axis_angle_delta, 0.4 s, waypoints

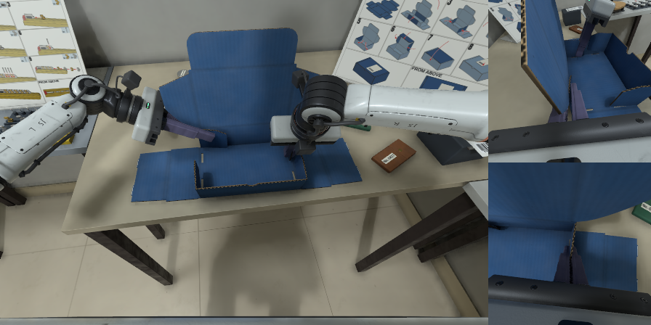R 525 -116 820, 37 1 -93, 3 -100 0, 2. L 552 87 857, 8 -85 -52, -100 -10 0, 8. Base. Head 0 54. Camera 143 0 1297, 59 0 -81, 0 -100 0

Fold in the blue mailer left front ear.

right position: -0.1 -0.1 -0.3; rotation: -0.28 0.96 0.05 1.0; gripper: 0.0
left position: 0.1 0.0 0.0; rotation: 0.01 -0.12 0.99 0.9; gripper: 2.4
base: 0.0 0.0 0.0
head: -0.3 0.0
